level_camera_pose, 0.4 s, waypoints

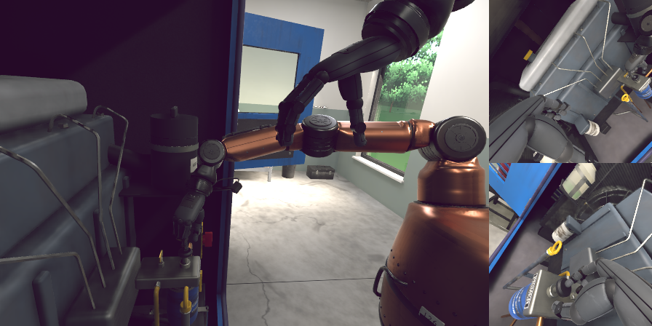R -101 365 528, 0 100 0, -38 0 -93, 16, tips 12 19 104, 13 59 105, 6 36 62, -9 34 56. L 99 52 305, 0 100 0, 99 0 14, 81, tips 13 10 103, 18 -89 104, 3 -89 105, -11 -90 102. Camera 1371, 2 29 96, 100 -8 0
R475591382500600500462500407016t500500500i500500500m500500500r500500500 L525513326500600500599500514081t500500500i500500500m500500500r500500500

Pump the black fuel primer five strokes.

R475600382500600501462500407017t500499500i500501500
